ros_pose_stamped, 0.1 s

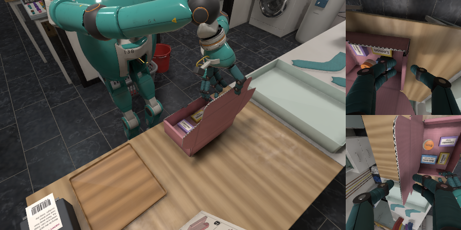R 687 2 1096, 31 27 -91, -95 0 -32, 39, tips 0 -29 146, 12 27 147, -12 27 147. L 545 122 883, 37 -13 -92, -1 99 -14, 29, tips 0 24 146, 12 -23 147, -12 -23 147. Base. Camera 932 -398 1480, -52 40 -75, 63 78 -2
right_pose: {position: {x: 0.6872, y: 0.0017, z: 1.0961}, orientation: {x: -0.706, y: 0.676, z: -0.019, w: 0.210}}
right_gripper: {position: 0.0390}
right_thumb: {thumb_x: 0.0000, thumb_y: -0.0288, thumb_z: 0.1459}
right_index: {index_x: 0.0115, index_y: 0.0273, index_z: 0.1466}
right_middle: {middle_x: -0.0115, middle_y: 0.0275, middle_z: 0.1466}
left_pose: {position: {x: 0.5450, y: 0.1221, z: 0.8829}, orientation: {x: -0.017, y: 0.980, z: -0.071, w: 0.186}}
left_gripper: {position: 0.0294}
left_thumb: {thumb_x: 0.0000, thumb_y: 0.0239, thumb_z: 0.1457}
left_index: {index_x: 0.0115, index_y: -0.0227, index_z: 0.1469}
left_middle: {middle_x: -0.0115, middle_y: -0.0225, middle_z: 0.1467}
base: {forward: 0.0000, left: 0.0000, turn_left: 0.000}

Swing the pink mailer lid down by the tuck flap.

right_pose: {position: {x: 0.6920, y: -0.0006, z: 1.0690}, orientation: {x: -0.703, y: 0.680, z: -0.015, w: 0.206}}
right_gripper: {position: 0.0397}
right_thumb: {thumb_x: 0.0000, thumb_y: -0.0286, thumb_z: 0.1452}
right_index: {index_x: 0.0115, index_y: 0.0276, index_z: 0.1467}
right_middle: {middle_x: -0.0115, middle_y: 0.0281, middle_z: 0.1466}
left_pose: {position: {x: 0.5535, y: 0.1219, z: 0.8619}, orientation: {x: -0.015, y: 0.980, z: -0.071, w: 0.186}}
left_gripper: {position: 0.0293}
left_thumb: {thumb_x: 0.0000, thumb_y: 0.0240, thumb_z: 0.1461}
left_index: {index_x: 0.0115, index_y: -0.0230, index_z: 0.1469}
left_middle: {middle_x: -0.0115, middle_y: -0.0221, middle_z: 0.1467}
base: {forward: 0.0002, left: 0.0000, turn_left: 0.000}
